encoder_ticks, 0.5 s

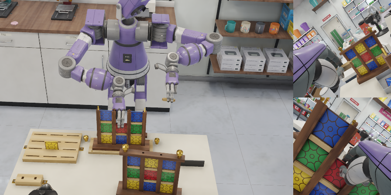R joints 88 27 -99 110 2 -79 96, 537 -5 150, 45 3 -89, 89 6 45, 13, tips 20 63 113, 21 91 126, 4 89 126, -10 38 59. L joints 110 75 -100 137 18 -62 84, 496 233 293, 50 0 -87, -87 0 -50, 12, tips 20 -64 111, 21 -85 125, 4 -97 125, -10 -38 59. Torso joints 492. Base. Camera 2001 85 1367, -81 2 -58, -1 100 5
3052,2359,918,3301,2072,1151,3144,13,20,63,113,21,91,126,4,89,126,-10,38,59,3296,2903,912,3606,2248,1340,3007,12,20,-64,111,21,-85,125,4,-97,125,-10,-38,59,492,0,0,2048

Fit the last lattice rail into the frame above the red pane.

3064,2366,932,3323,2091,1138,3129,12,20,63,113,21,91,126,4,91,125,-10,37,59,3298,2873,916,3608,2256,1300,3007,0,21,-70,107,20,-74,125,4,-97,125,-10,-38,59,492,0,0,2048
